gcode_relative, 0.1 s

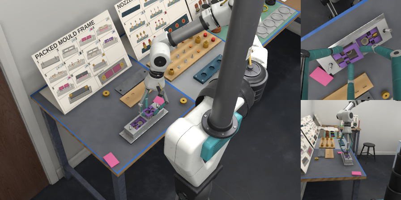R 412 -214 868, 0 21 -98, 87 49 10, 43, tips 0 -27 199, 24 14 199, -24 14 199. Base. Camera -283 517 2182, 43 -46 -78, -72 -69 1

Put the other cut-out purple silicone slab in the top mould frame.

G91 G1 X0.0 Y0.0 Z0.0 A0.4 B0.4 C0.0 S27.8
